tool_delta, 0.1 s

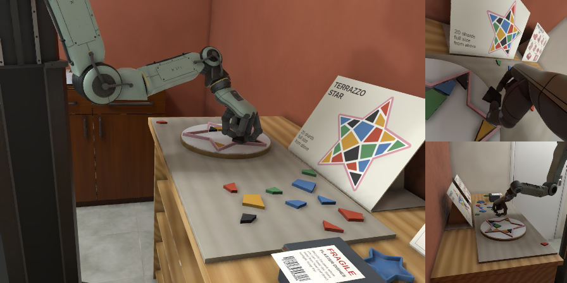R 107 344 990, 0 100 -1, 83 -1 -56, 18, tips 22 31 129, 23 81 131, 8 54 76, -14 52 68. Base. Camera 409, 2 34 94, 100 -7 0

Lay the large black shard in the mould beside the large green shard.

R539461504501501486485t500504499i500495498m500499501r500500500
